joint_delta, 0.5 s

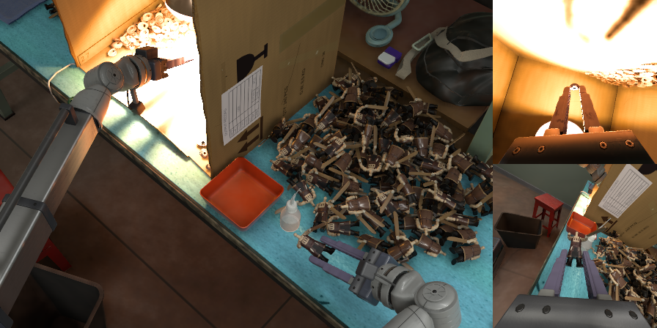R joints 25 89 102 62 -95 66, 659 -220 89, 30 84 -46, 93 -15 33, 29. L joints 9 153 179 41 -34 -27, 982 231 98, 88 -23 -42, 10 95 -31, 18. Torso joints 460. Camera 177 -300 1045, 51 24 -82, 42 -91 -1

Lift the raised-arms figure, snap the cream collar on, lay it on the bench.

R500485485584565395471 L500500500500500500482
